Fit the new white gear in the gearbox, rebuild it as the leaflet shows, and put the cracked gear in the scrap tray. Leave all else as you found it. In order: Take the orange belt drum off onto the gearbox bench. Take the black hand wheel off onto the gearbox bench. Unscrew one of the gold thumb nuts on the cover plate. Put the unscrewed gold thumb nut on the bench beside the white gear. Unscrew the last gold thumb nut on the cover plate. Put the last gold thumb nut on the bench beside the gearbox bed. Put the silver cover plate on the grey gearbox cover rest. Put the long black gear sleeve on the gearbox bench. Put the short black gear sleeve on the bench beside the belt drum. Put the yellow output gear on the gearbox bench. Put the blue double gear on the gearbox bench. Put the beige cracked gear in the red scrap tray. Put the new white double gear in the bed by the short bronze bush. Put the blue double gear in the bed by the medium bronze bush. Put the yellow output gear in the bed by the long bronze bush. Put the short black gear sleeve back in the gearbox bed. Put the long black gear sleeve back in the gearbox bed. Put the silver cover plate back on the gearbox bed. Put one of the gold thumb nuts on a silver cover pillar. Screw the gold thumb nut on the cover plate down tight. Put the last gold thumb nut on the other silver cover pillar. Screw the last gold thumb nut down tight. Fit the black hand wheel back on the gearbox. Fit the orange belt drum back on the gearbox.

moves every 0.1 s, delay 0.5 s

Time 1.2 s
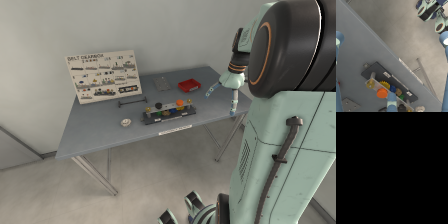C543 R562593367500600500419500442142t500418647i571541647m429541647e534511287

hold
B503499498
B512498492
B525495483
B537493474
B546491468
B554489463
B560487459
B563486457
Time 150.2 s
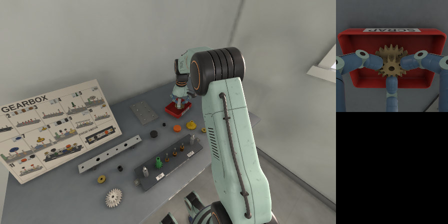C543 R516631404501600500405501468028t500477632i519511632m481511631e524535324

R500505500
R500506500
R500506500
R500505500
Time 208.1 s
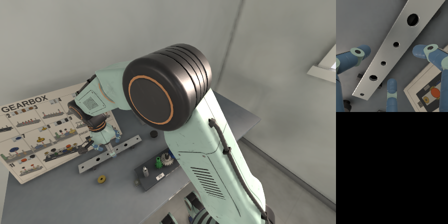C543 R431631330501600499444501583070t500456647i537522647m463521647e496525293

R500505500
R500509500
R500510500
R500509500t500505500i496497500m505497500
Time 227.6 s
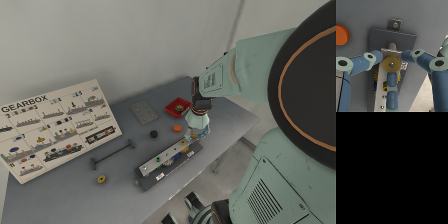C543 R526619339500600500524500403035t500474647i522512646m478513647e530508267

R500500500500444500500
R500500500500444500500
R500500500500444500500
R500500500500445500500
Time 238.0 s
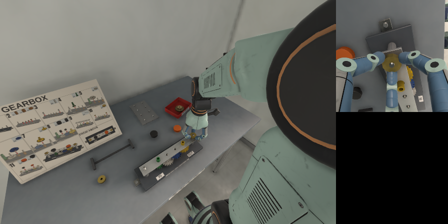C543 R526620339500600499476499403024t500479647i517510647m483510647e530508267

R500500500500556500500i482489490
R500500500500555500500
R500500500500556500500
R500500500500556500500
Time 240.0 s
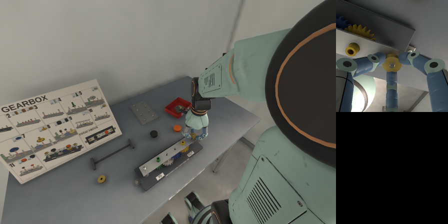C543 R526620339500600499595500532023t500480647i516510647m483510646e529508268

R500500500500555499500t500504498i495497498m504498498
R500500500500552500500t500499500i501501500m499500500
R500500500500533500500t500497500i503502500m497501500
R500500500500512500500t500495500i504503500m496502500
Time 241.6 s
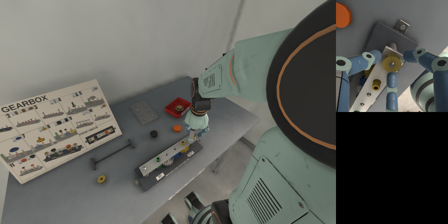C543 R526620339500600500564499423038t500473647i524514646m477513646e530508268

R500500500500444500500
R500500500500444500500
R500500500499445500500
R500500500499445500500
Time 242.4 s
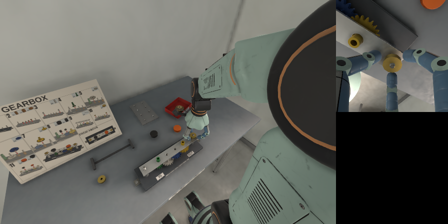C543 R526620339500600500570500571037t500473647i524513646m477513646e530508267

R500500500500444500500
R500500500500445500500
R500500500500444500500
R500500500500444500500
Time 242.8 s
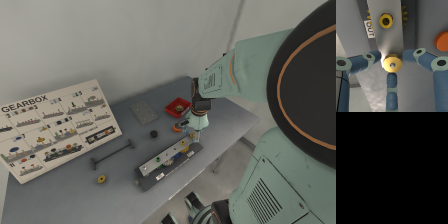C543 R526620339500600500494500600037t500473647i524513646m477513646e530508267

R500500500500444500500
R500500500500444500500
R500500500500445500500
R500500500500445500500
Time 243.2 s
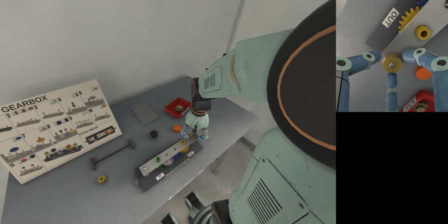C543 R526620339500600500422500563037t500473647i524513646m477513646e530508267

R500500500500445500500
R500500500500445500500t500505500i496498500m504498500
R500500500500444500500
R500500500501447500500t500505500i496498500m504498500
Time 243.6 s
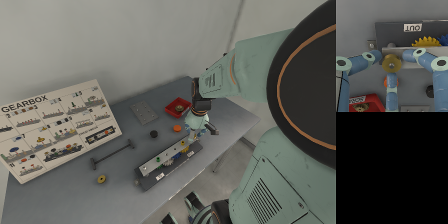C543 R526620339500600500401500484037t500473647i524513646m477513646e530508267

R500500500501468500500t500505500i496498500m504498500
R500500500500489500500t500505500i496498500m504498500
Rt500500499i496498500m504497500
Rt500504498i498499499m503498499
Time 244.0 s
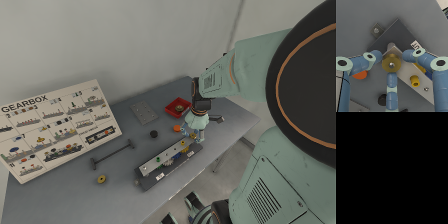C543 R526620339500600499445499416033t500476647i522512646m478513646e529508268

R500500500500504500500t500509496i492495496m509495495
R500500500500523500500t500514495i486492493m515492492
R500500500500544500500t500515494i484491492m516490491
R500500500500554500500
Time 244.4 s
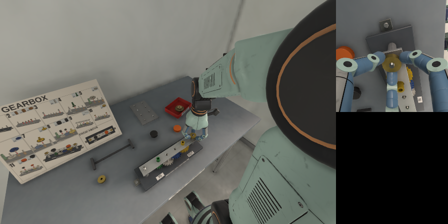C543 R526620339500600499482499402025t500480648i518511647m482511647e529508268

R500500499500556500500i485491492
R500500499500556500500m514488492
R500500500500555500500
R500499500500556500500
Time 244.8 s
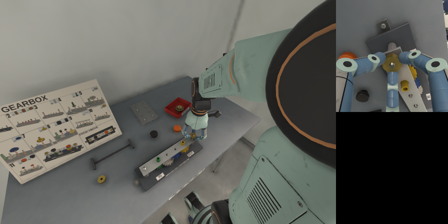C543 R526620339500600499460499409023t500481647i517510646m484511646e530508268

R500499500499556500500
R500500500499556500500
R500500500500556500500
R500500500500556500500
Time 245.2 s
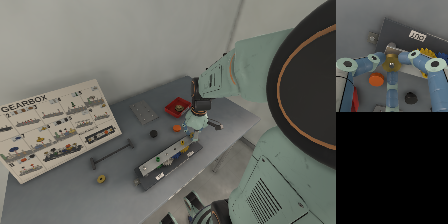C543 R526620339500600500405500468022t500481647i517510646m483511646e530508267

R500500500500556500500
R500500500500556500500
R500500500500556500500
R500500500500556500500
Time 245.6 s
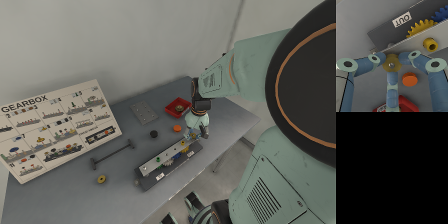C543 R526620339500600499413501549022t500481647i517510646m483511646e530508268

R500500500500555500500
R500500500500556500500
R500500500500556500500
R500500500501555500500
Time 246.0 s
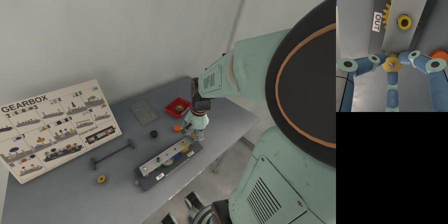C543 R526620339500600499478501598022t500481647i517510646m483511646e530508268

R500500499501555500500
R500499500500555500500
R500500500500556500500m514487491
R500500500500556500500
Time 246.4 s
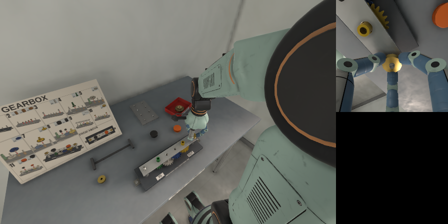C543 R526620339500600499558501581022t500481647i517510646m483511646e529508268

R500499500500556500500
R500500500500556500500
R500500500500556500500t500510496i489493494m511491494
R500500500500555500500t500503498i496497498m504497498
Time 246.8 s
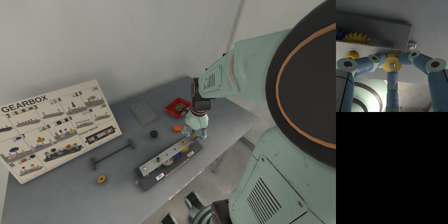C543 R526620339500600499599500512022t500481647i517510646m483511646e529508268

R500500500500552500500t500499500i501501500m499501500
R500500500500533500500t500497500i503502500m497501500
Rt500495500i504503500m496502500
R500500500t500493500i506503500m494502500
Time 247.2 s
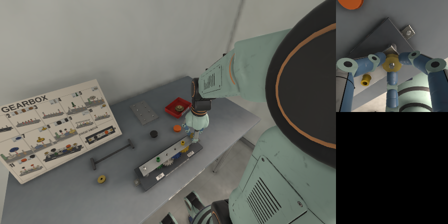C543 R526620339500600500575500434022t500481647i517510646m483510646e530508268

Rt500495500i503502500m496502500
Rt500498500i502501500m498501500
R500500500500496500500
R500500500500477500500
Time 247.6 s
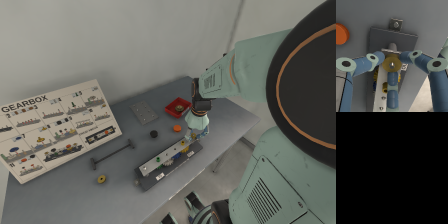C543 R526620339500600500525500403028t500478647i519511646m481512647e530508268

R500500500500456500500
R500500500500446500500
R500500500500444500500
R500500500500445500500
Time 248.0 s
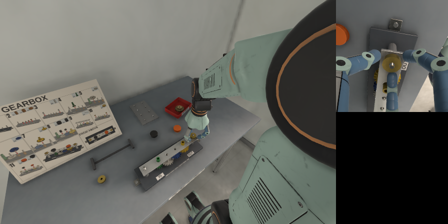C543 R526620339500600500526500403038t500472647i523513646m477514647e530508268

R500500500500444500500
R500500500500444500500
R500500500500444500500
R500500500500444500500
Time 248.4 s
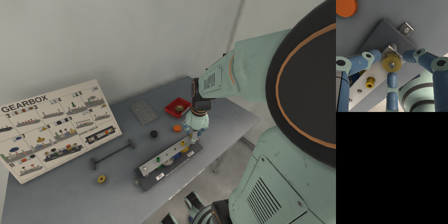C543 R526620339500600500578500438038t500472647i523514646m477514647e529508268

R500500500500445500500
R500500500500445500500
R500500500500444500500
R500500500500444500500
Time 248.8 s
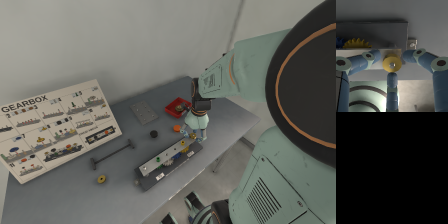C543 R526620339500600499599500516038t500472647i523514646m477514647e530508268

R500500500500444500500
R500500500500444500500
R500500500500445500500
R500500500500445500500
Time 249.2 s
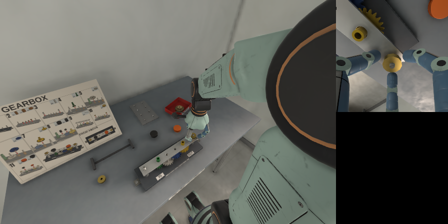C543 R526620339500600500554500584038t500472647i523514646m477514647e530508268

R500500500500444500500
R500500500500444500500
R500500500500445500500
R500500500500444499500
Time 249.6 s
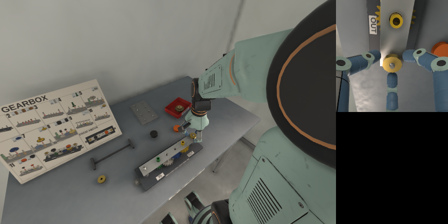C543 R526620339500600500474500597038t500472647i523514646m477514647e530508267

R500500500500444499500
R500500500500445500500
R500500500500445500500
R500500500500445500500
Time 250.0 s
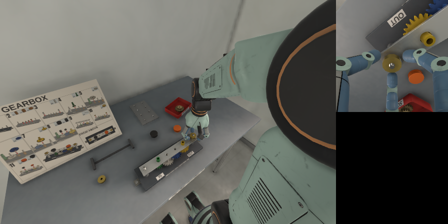C543 R526620339500600500411500546038t500472647i523514646m477514647e530508268

R500500500500444500500t500506499i496498500m504497500
R500500500500444500500
R500500500500448500500t500506500i496498500m504497500
R500500500500467500500t500504500i496498500m504497500
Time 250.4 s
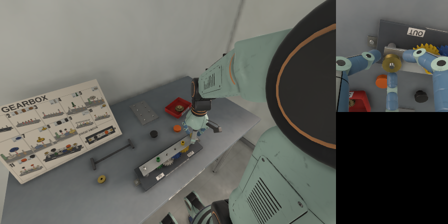C543 R526620339500600500407500464038t500472647i523514646m477514647e530508268

Rt500504500i496498500m504498500
Rt500499500i496498500m505498500
Rt500503499i497498499m504498498
R500500500500504500500t500509496i491494495m510494494
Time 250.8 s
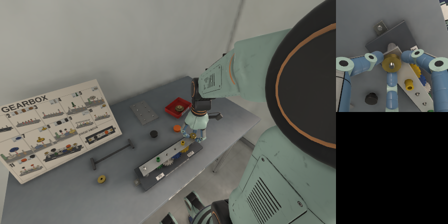C543 R526620339500600499463499407030t500478646i520512646m480512647e530508268

R500500500500523500500t500514494i485491492m515491491
R500500500500544500500t500514493i485491491m516491491
R500500500500554500500t500513494
R500500500500555500500i484493492m515490492
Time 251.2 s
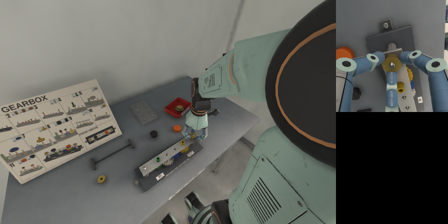C543 R526620339500600499481499402026t500478647i518511647m482510647e529508268

R500499500500556500500
R500499500500555500500m515489491
R500499500500555500500
R500499500500556500500
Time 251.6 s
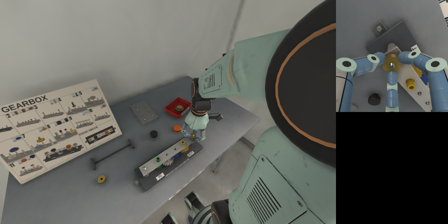C543 R526620339500600499441500419023t500481646i518509646m483510646e529508268

R500499500500556500500
R500499500500555500500
R500499500500555500500
R500499500500556500500
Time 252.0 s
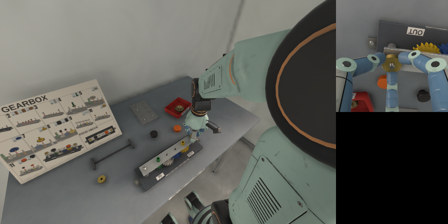C543 R526620339500600500401500489023t500481646i517509646m483510646e530508268

R500499500500556500500
R501499500500556500500
R501499500500555500500
R500499500500556500500
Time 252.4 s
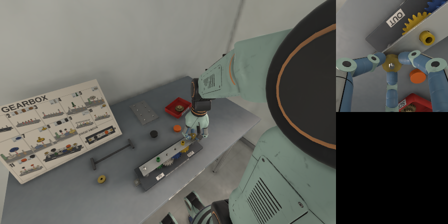C543 R526620339500600500425500566023t500481646i517509646m483510646e530508268

R500499500500556500500i484494492m514488492
R501499500500555500500
R501499499500555500500
R500499499500556500500
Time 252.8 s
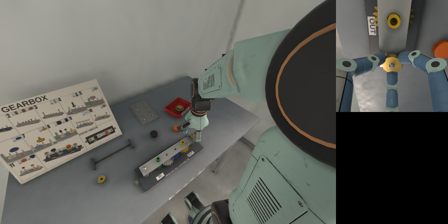C543 R526620339501600500499500600023t500481646i517509646m483510646e530508268

R500499499500556500500
R500499499501556500500
R500499499501556500500
R500499500500555500500i483495492m512485492
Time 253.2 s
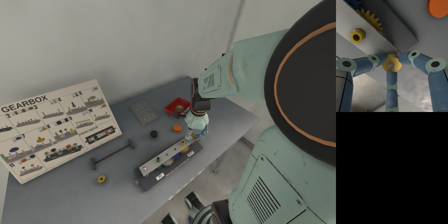C543 R526620339500600499573500568023t500481646i517510646m483510646e530508268

R500500501500556500500i482495492m509483492
R500500500500498500500
Ri482498492m507480491
hold
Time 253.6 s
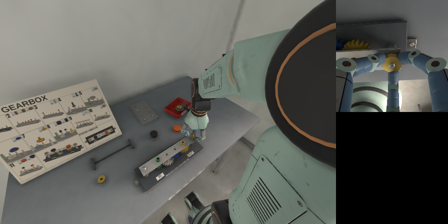C543 R526620339500600500600500492022t500481646i518509646m486512646e529508268

Ri486495493
hold
R500500500500500500500
hold
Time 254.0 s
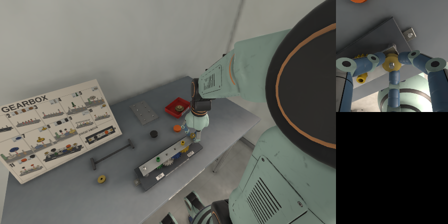C543 R526620339500600500593500462022t500480646i516510646m485512646e529508268

Ri488493493m511482491
hold
hold
R500500500500500500500
Ri489494494m511482491
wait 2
Rt500508497i493497497m507489495
R499500499t500501499i499499499m501498499
Rt500498500i501501500m499501500
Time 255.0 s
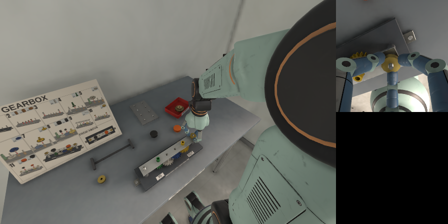C543 R526621339500600500593500464022t500479646i515510645m483510646e529508268

R499500499t500496500i503502500m496501500
Rt500494500i506503500m493503500
Rt500494500i507503500m493503500
Rt500497500i506502501
Rt500499500m498501500
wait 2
R500496500
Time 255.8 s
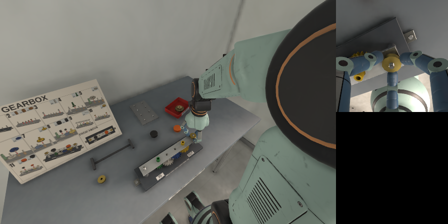C543 R526621339500600500593500464031t500475646i519512645m480512646e530508268

R500488500
R497483499500496500500
R489484495500486500500
R479488491500475500500
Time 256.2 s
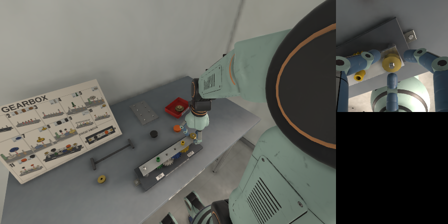C543 R526621339500600500593500464040t500472646i524514646m475515646e529508268

R466493486499468500500
R457497481499466500500
R452501479500466500500
R451504478500467501500
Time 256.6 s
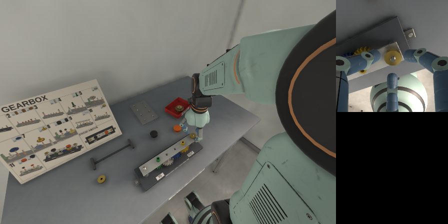C543 R525615338500600500595500469040t500472646i524514646m475515646e530507265

R450506478499468501500
R450508479499469501500
R450509479499470501500
R450509478499469501500
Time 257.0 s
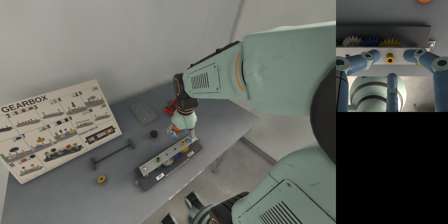C543 R509613332501600500599499515040t500472646i524514646m475515646e533507261

R450509479499470502500
R451511479499470502500
R452512479499470501500
R451512479499470501500
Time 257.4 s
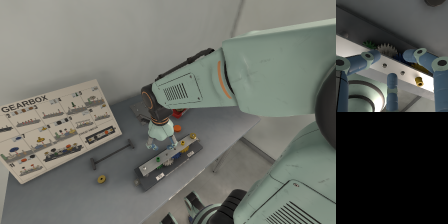C543 R488615323502600500581499559040t500472646i524514646m475515646e535507265

R450513479499469501500
R451514479499468501500
R452515479499468501500
R455515481499468501500
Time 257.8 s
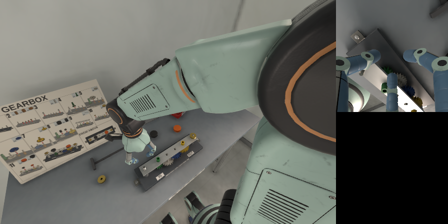C543 R466619314501600500546499589040t500472646i524514646m475515646e528509274

R462515484499470501500
R471514488500474502500
R482511492500479502500
R491508496500485501500
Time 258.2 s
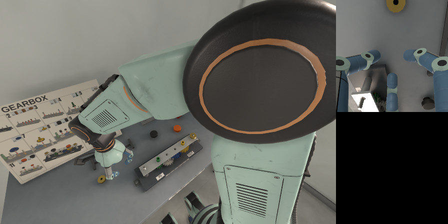C543 R445625306501600500502500600040t500472646i524514646m475515646e514513280

R496504498
R499502500500498500500
hold
R500500500
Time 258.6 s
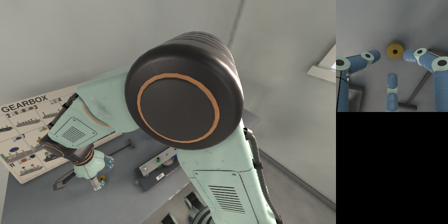C543 R430631300501600500460500592040t500472646i524514646m475515646e501518282

R500502500
R501506501
R501509501
R500510500
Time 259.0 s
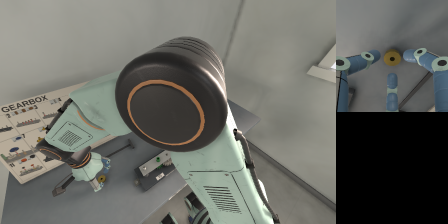C543 R429632299500600500451500587040t500472646i524514646m475515646e498520282

R500508500
hold
hold
Rt500503500i497499500m502498500
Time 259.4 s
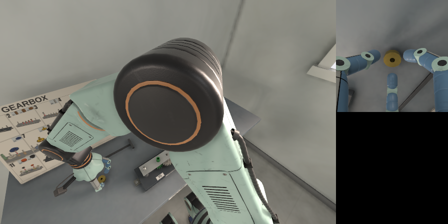C543 R429634299500600500451500587040t500472646i524514646m475515646e497520282

R500500500499500500500t500505500i496498500m503497500
Rm503498500
Rt500505500i496497500m504498500
Rt500505500i496498500m504498500
Rt500505500i496498500
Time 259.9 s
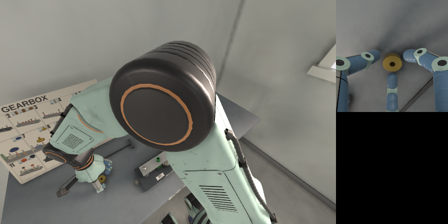C543 R429636299500600500452500587040t500472646i524514646m476515646e496521283

Rt500505500i496498500m504498500
Rt500501500i499499500m501499500
Rt500506497i492495496m507496497
R500501500t500511494i486491492m513492493
